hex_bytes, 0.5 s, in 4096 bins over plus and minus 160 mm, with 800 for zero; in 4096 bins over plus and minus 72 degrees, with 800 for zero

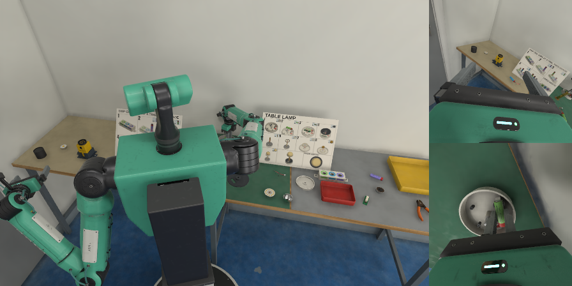R 77 1095 1420, 0 100 -3, 58 2 82, 17. L -747 770 779, -24 21 95, 94 -19 28, 110. Base. Camera 1945, -1 62 78, 100 2 0

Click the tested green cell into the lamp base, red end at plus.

7F78087EC8057FD7FEB5D800800800800800800000800800800
